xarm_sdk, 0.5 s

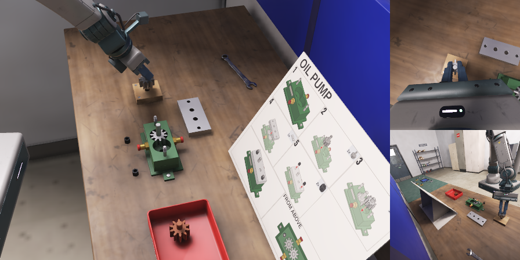R 466 380 75, 43 30 -86, 58 -81 1, 11. Camera 551 -626 830, 3 72 -69, 100 -4 1
arm.set_servo_cartesian([465.5, 380.1, 75.5, 179.3, -31.2, 36.1])
arm.set_gripper_position(87)

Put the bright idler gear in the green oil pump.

arm.set_servo_cartesian([485.5, 272.1, 132.5, 179.3, -31.3, 27.9])
arm.set_gripper_position(2)
